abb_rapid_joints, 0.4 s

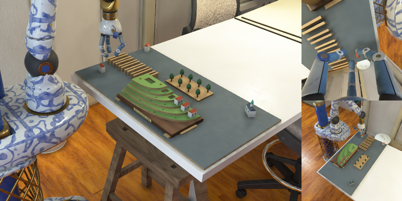R joints 13 5 26 123 -3 52 -113, 393 69 122, 0 0 -100, -62 79 0, 30, tips 0 -23 147, 20 12 147, -20 12 146. Torso joints 583. Base. Camera -448 -1133 864, 55 62 -55, 76 -65 4
MoveAbsJ [13.2,5.4,26.1,123.4,-2.9,52.0,-113.5], vmax, fine, tool0;
g_MoveTo 29.5;
Set_thumb [0.0,-22.5,146.8];
Set_index [19.9,11.6,146.8];
Set_middle [-19.6,11.5,146.3];
Set_torso [582.7];
Set_base [0.0,0.0,0.0];

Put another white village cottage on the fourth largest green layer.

MoveAbsJ [6.7,11.6,29.9,125.3,-7.2,44.6,-110.9], vmax, fine, tool0;
g_MoveTo 29.4;
Set_thumb [0.0,-23.0,146.0];
Set_index [20.5,12.2,146.7];
Set_middle [-19.0,10.9,146.4];
